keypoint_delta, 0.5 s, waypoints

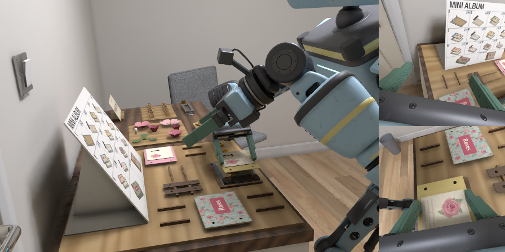R 109 416 1019, 12 71 -69, -99 0 -17, 85. L 3 225 707, -79 58 22, 28 1 96, 110. Base. Camera 482, -2 29 96, 100 7 0

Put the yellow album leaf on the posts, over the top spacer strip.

R491500533494500499508500501 L500500500 B500500500
